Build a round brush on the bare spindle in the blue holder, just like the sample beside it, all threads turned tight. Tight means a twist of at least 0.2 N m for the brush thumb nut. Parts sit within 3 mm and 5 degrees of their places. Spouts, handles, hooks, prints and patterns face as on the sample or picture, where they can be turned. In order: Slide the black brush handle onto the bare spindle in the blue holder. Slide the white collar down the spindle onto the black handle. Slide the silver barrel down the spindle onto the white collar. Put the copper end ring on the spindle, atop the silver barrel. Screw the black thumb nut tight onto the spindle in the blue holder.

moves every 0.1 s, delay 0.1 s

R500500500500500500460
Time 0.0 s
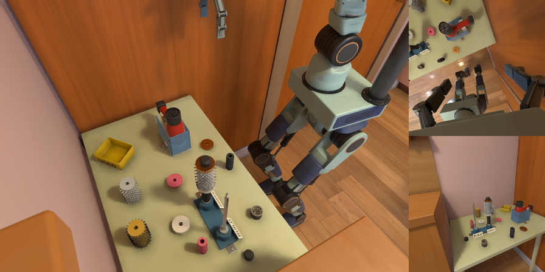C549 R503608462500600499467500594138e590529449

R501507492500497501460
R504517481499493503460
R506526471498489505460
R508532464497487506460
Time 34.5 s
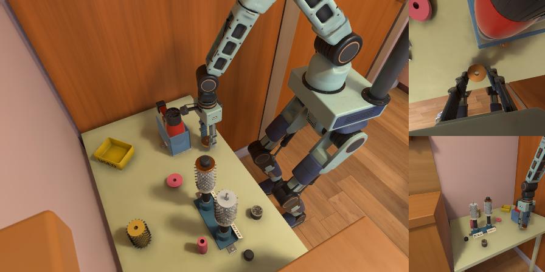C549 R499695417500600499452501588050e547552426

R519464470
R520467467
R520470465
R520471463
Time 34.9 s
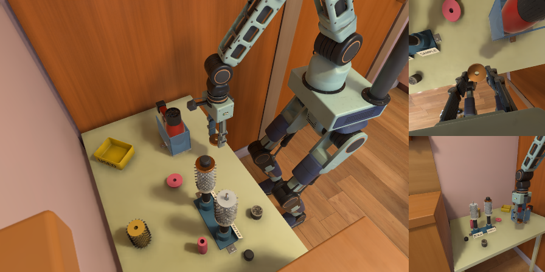C549 R509677402500600500453500588050e565541423

R519471461
R516472461
R513472461
R510471459
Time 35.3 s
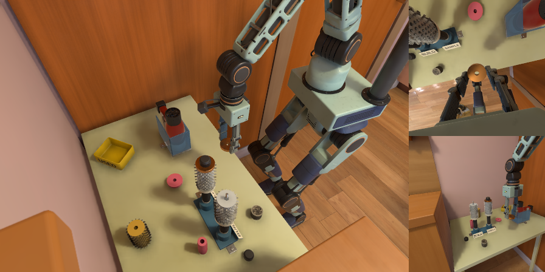C549 R517664385500600500452500588050e575538422

R507470458
R502472459
R499471458
R495471458
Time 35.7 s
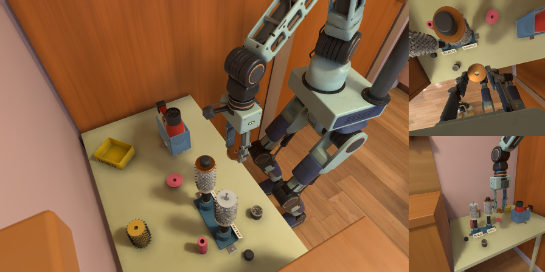C549 R520652369500600500452500588050e577538419

R492472459
R489473457
R488475457500501500500
R487477456
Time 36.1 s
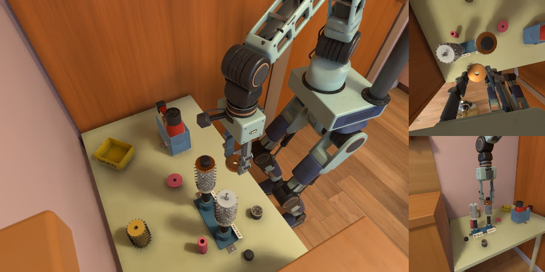C549 R516638349501600500452500588050e573544408

R487481456
R490496465
R493508475
R496509487
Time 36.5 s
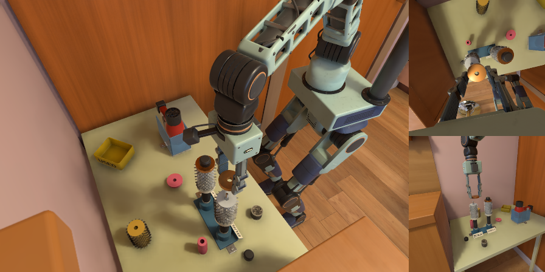C549 R512633332501600501453500588050e567554398

hold
hold
hold
hold
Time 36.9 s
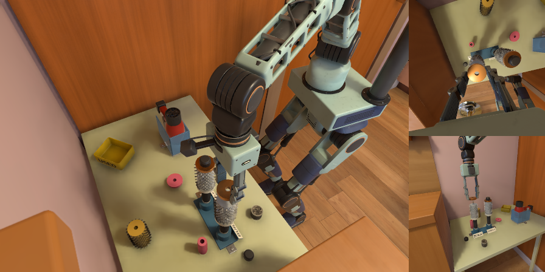C549 R511635330500600500453500588050e566555397

R499504500
R499508500
R500511500
R501511500
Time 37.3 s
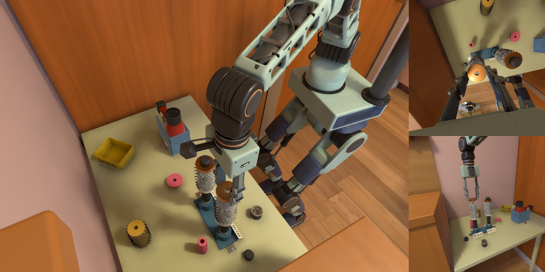C549 R511638330501600500453500588050e566555397

R500512500
R500513500
R500512501
R500508500
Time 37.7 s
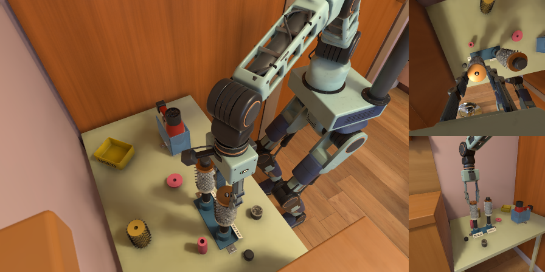C549 R511643330500600500453500588050e566556396

R500504500
hold
hold
R500501500500500500518
hold
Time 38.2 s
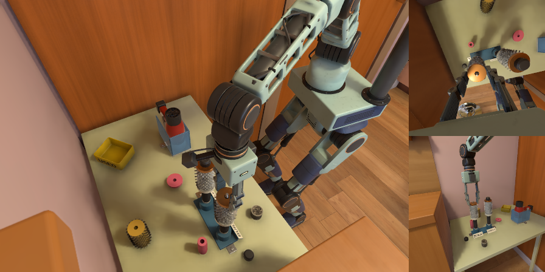C549 R511644330501600500453501588050e565556396

hold
hold
hold
hold
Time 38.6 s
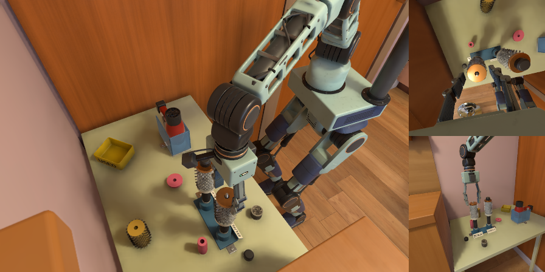C549 R511644330501600500453500588069e565556396

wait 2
R502486498500498500500
R506473494500495500500
R512467490500490500500
R516467486500486500500
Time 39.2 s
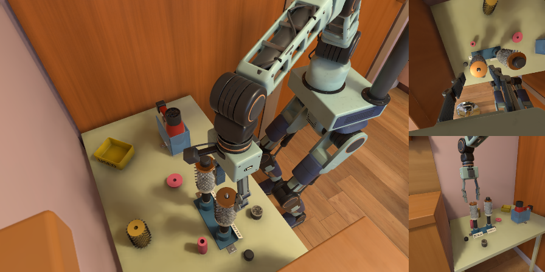C549 R514634328500600500446501584068e567555397

R518469483500484500500
R520472482500483500500
R521489481500483500500
R521506480500483500500
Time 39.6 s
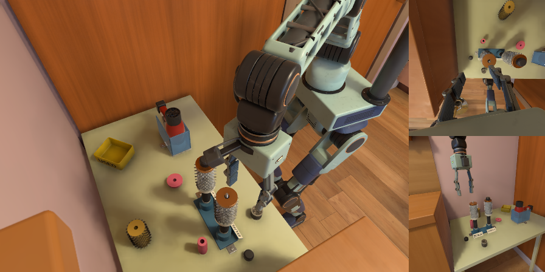C549 R522624320500600499426501568068e569556394

R516524485500483500500e506505489
R510535491500483500485e504504493
R506539495500483500500
R503540497500483500500
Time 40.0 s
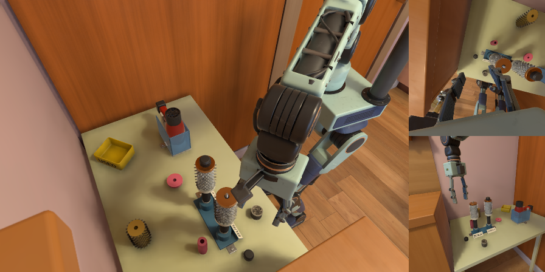C549 R527635315500600500413500549066e571557391

R502540498500484500500
R502541499499483500500
R501540499499483500500
R500540500500483500500
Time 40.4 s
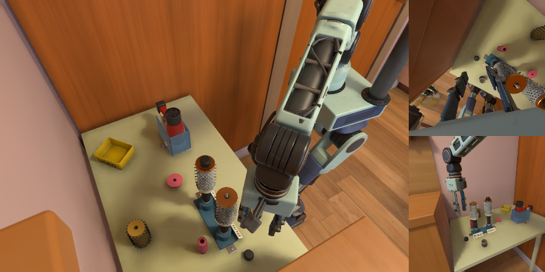C549 R528655314500600500402500522054e568561389

R501541499500483500500
R500540500500484500500
R500539500499484500500
R500540500499483500500
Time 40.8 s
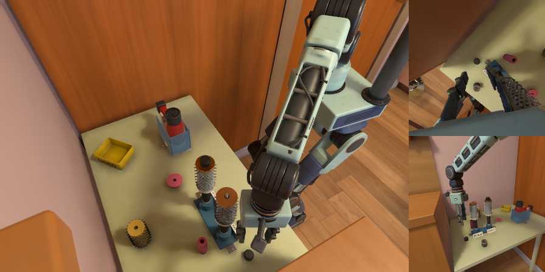C549 R529671314500600500400500500054e565566387

R500540500500483500500
R500540500500484500500
R500535500500489500500
R501529501500495500500
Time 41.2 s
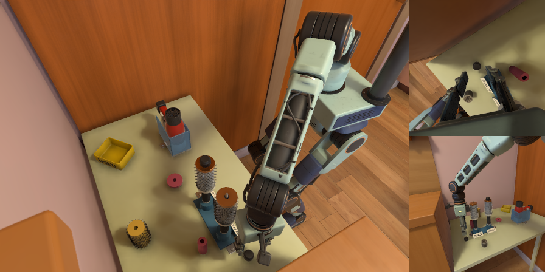C549 R529690314501600500403501474053e560576383

R500516500
R500505500499500500500
hold
hold
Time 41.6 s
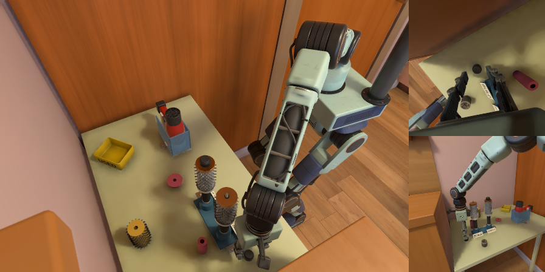C549 R529695314500600500404500473054e559578382

hold
R500511500
R500522500
R500523500
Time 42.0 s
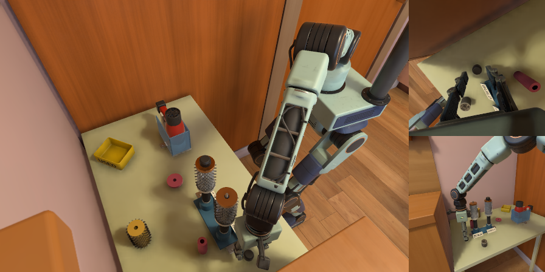C549 R529700314501600500404501473053e559581381

R500515500
R500508501
hold
R500500500
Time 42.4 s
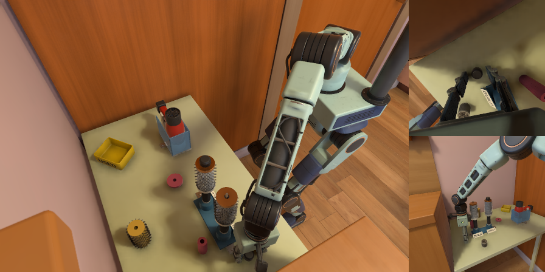C549 R528704314500600500404500473054e558583380

R500500500500500500460
R500500500500500500460
R500500500500500500460
R500500500500500500460
R500500500500500500465
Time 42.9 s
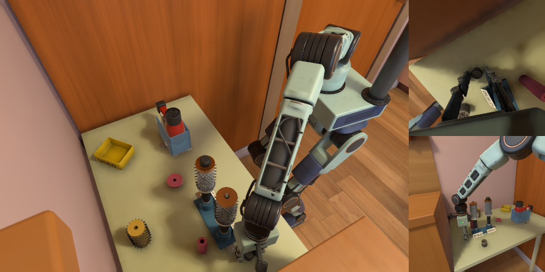C549 R528704314500600500404500473029e558583380

hold
hold
hold
hold
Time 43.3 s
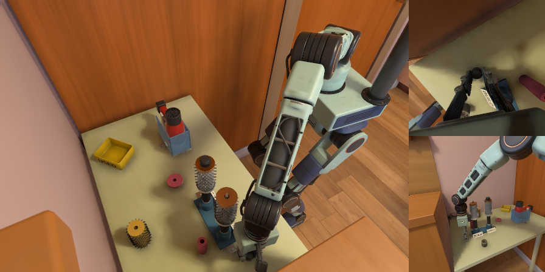C549 R528704314500600500404500473027e558583380

hold
R501488501500499500500
R501477503500496500500
R502473505500490500500
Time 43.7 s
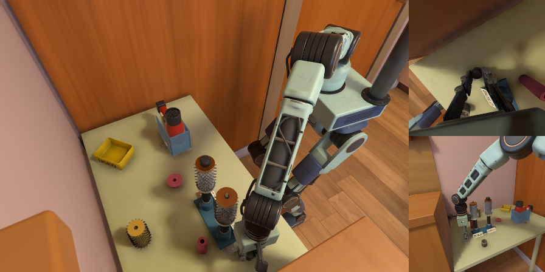C549 R529700315500600499404500471027e559579381

R503475508500485500500
R504475510501482500500
R505475512501482500500
R505476513500481500500
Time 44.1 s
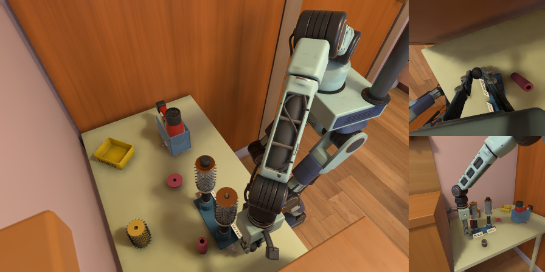C549 R530690318500600499411500453027e559573386

R505477515500481500500
R506478516501482499500
R507479516501482499500
R507479516500481500500
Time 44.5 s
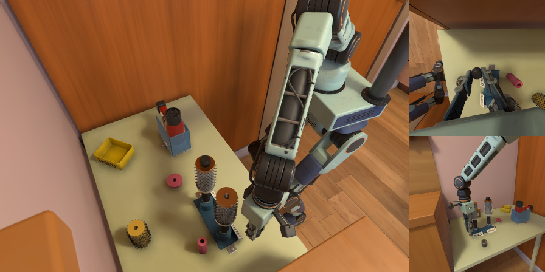C549 R533679325500600500431500428027e559561395

R507479517500482500500
R506480517501483499500
R506480517501482499500
R505479517501482500500
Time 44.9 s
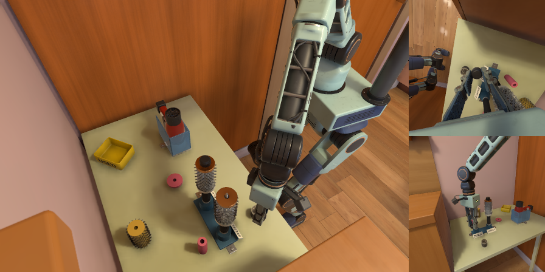C549 R535670333500600500453500412027e561553404

R503478515500482500500
R500477512500482500500
R498475511501481500500
R496475509501482499500
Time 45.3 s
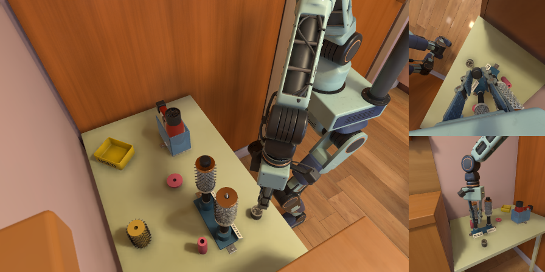C549 R536660339500600499480499402027e563547412

R493474506500482499500e503492511
R490474503500482500500
R490476500500482500500
R487477497500482500500
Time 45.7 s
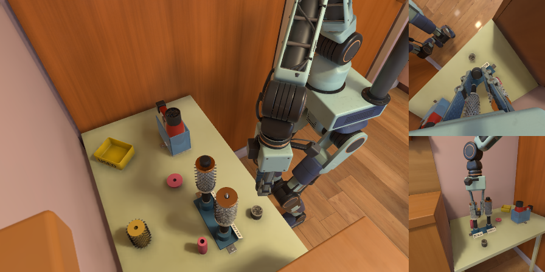C549 R534650341500600500504500400027e563545416

R484477495500481500500
R484479493500481500500
R484480492500482500500
R483481491500482500500
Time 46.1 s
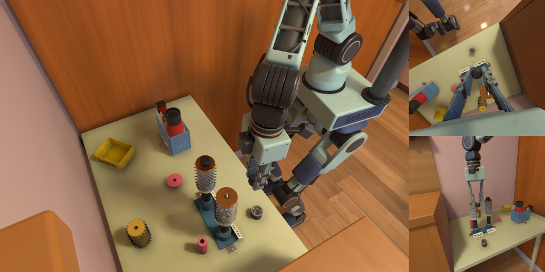C549 R527639339501600500536500407027e560547416

R482482491500482501500
R481484490500482501500
R480486489500482500500
R479493488500482500500
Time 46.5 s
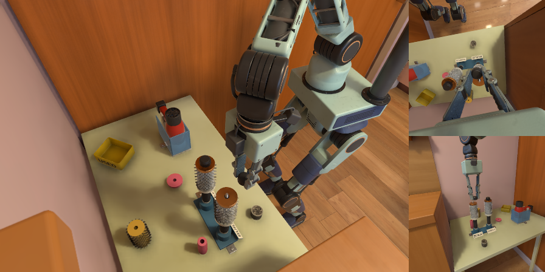C549 R520631335500600500557500418027e556550414

R480501489500483500500
R486513492500488500500
R492521495499494501500
R497516498499497501500
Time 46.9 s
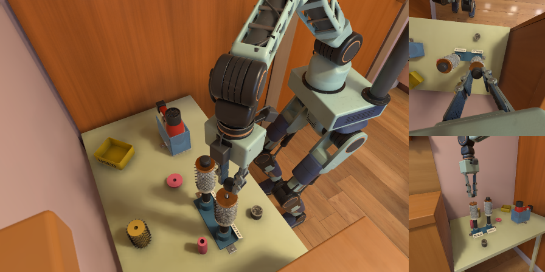C549 R511633330501600500576500435027e550558409

hold
hold
hold
R500501500
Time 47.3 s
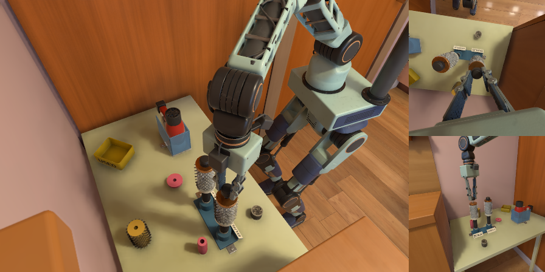C549 R511636330500600500577500436027e549558409

R500503500
R500505500
R500505500
R500505500
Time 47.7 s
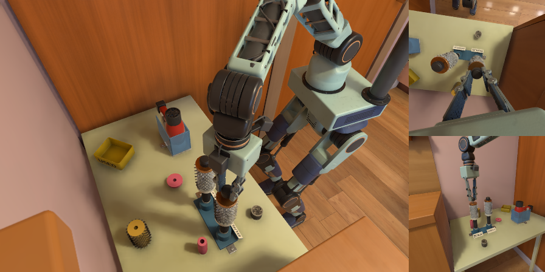C549 R511638330500600500577500436027e549559409

R500506500
R500506500
R500505500
R500504500
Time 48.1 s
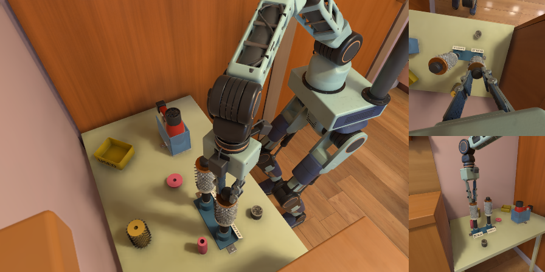C549 R511640330500600500577500436027e549559409

R500500500
hold
hold
hold
hold
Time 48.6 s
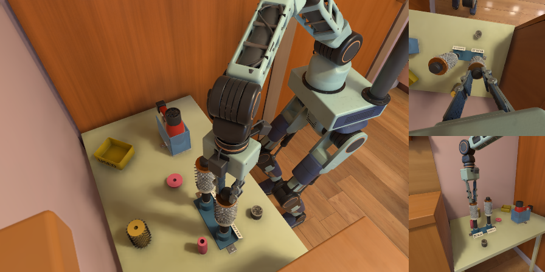C549 R511640330500600500577500436027e549559409

hold
R500500500500504500500
R500500500500523500500
R500500500500543500500
R500500499500552500500
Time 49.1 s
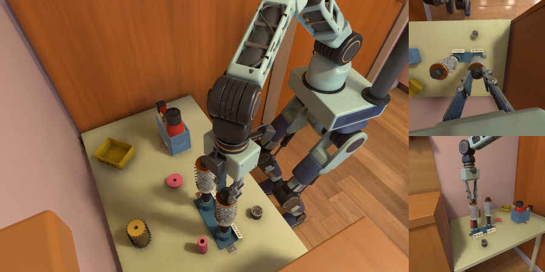C549 R511640330500600500550500414027e550558408

R500500499500552500500
R500500500500552500500
R501500500500553500500
R500500500500553500500
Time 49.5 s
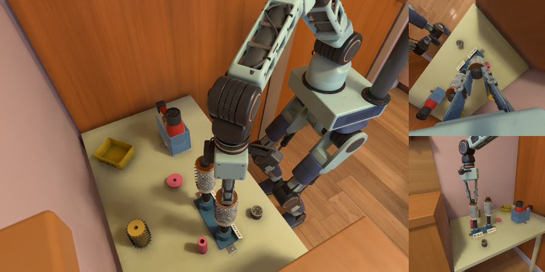C549 R511640330500600500472500404027e554557405

R500500500500553500500
R500500500500554500500
R500500500500553500500
R500500500500554500500
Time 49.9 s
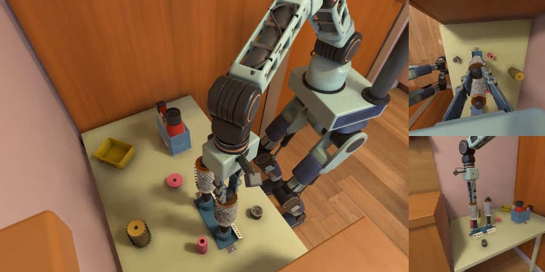C549 R511640330500600500411500454027e558556403

R500500500500554500500
R500500500500554500500
R500500500500554500500
R500500500500553500500
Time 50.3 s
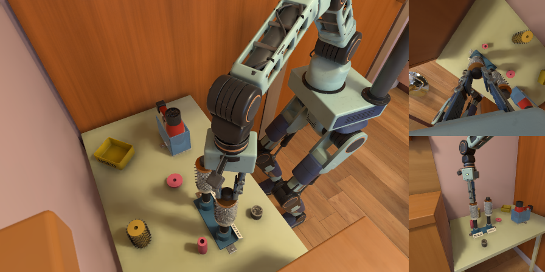C549 R511640330500600499403501523027e560555401

R500500500501554500500
R500500500501554500500
R500500501501553500500
R500500501501554500500
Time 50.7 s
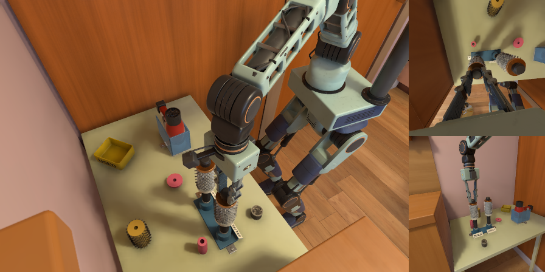C549 R511640330500600499458501591027e565555398

R501501501501554500500
R501500500501553500500
R500500500501554500500
R500500500501554500500
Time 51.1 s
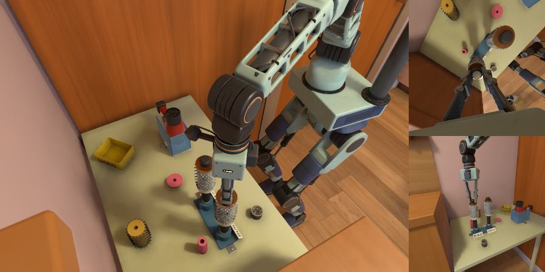C549 R511640330500600499538501592027e568555395

R500500501501553500500
R500500501501553500500
R500500501501554500500
R501500501501554500500
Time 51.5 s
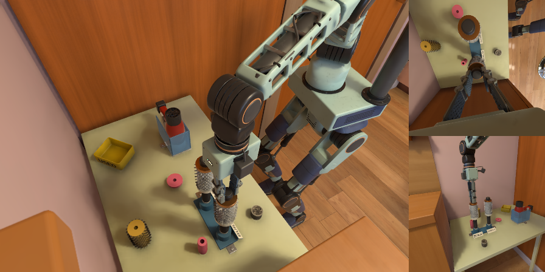C549 R511640330500600499593500536027e572556392

R501500500501554500500
R501500500501554500500
R500500500501550500500
R500500501501531500500
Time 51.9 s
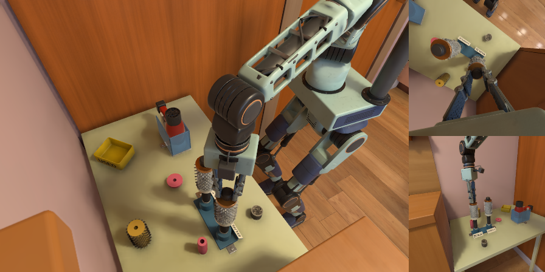C549 R511640330500600500591500458027e575558389

hold
hold
hold
R500500501500501500511
R500500501500499500500
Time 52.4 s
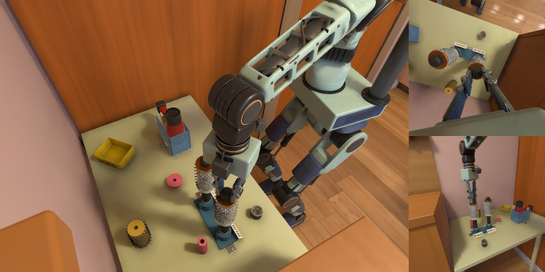C549 R511640330500600500587500450027e576558388

R500500500500479499500
R500501499500457499500
R500500500500448500500
R500499500500447500500
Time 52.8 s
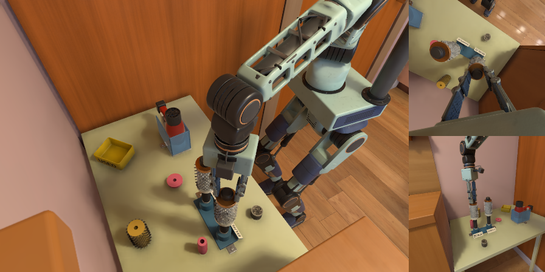C549 R511640330501600499600499490038e573557391

R500500500500446500500
R500501500500445500500e495498505
R500500500500445500500
R501499499500446500500
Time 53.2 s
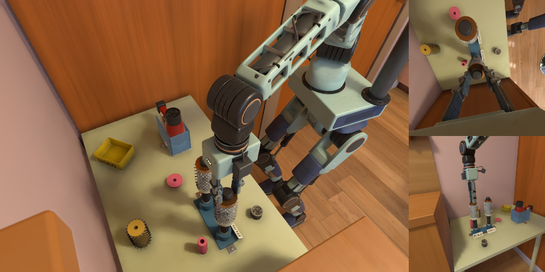C549 R511640330500600500575500566038e570556393

R499500500500446500500
R500500500500447500500
R500500500500445500500
R500500500500445499500
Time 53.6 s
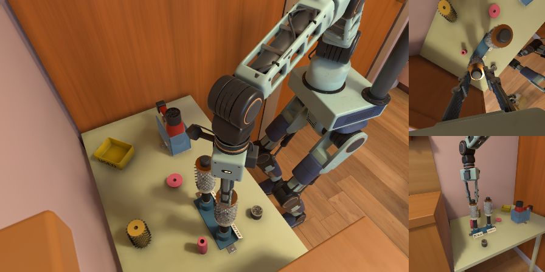C549 R511640330500600500503500600038e567555396

R500500500500446499500
R500501500500446500500
R500500500500447500500
R500500500500446500500
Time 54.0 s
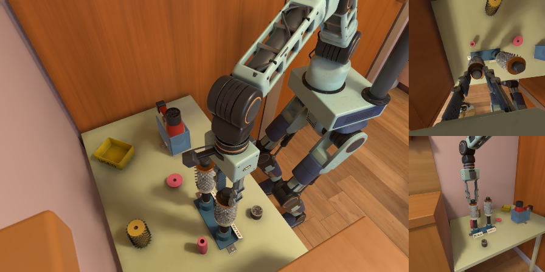C549 R511640330500600500435500576038e564555398

R500500500500445500500
R500500500500446499500
R500500500500446499500
R500501500500446500500
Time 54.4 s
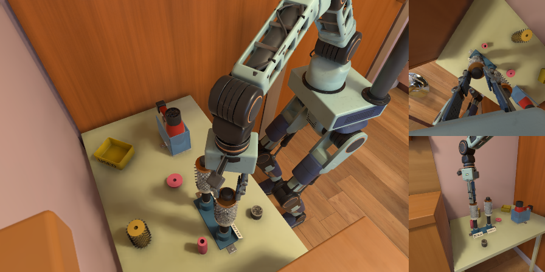C549 R511640330500600500400500505038e560556401

R500500500500445500500
R500499500500446500500
R500500500500447500500
R500500500500446500500
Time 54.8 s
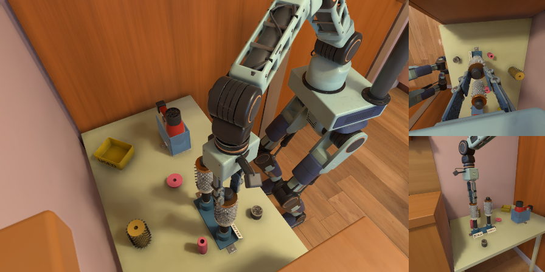C549 R511640330500600500437500423038e555557405

R500500500500446500500
R500500500499445500500
R500500500500445499500
R500500500500446500500
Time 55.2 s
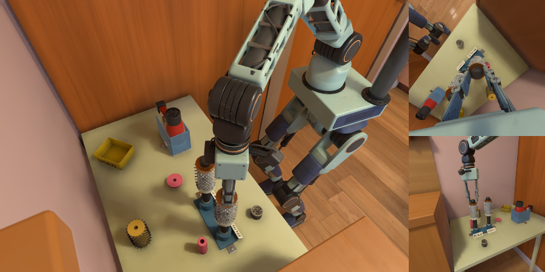C549 R511640330500600500514500401038e551558407

R500501499500446500500
R500500500500449500462
R500500500500470500500
R500500500500495500500
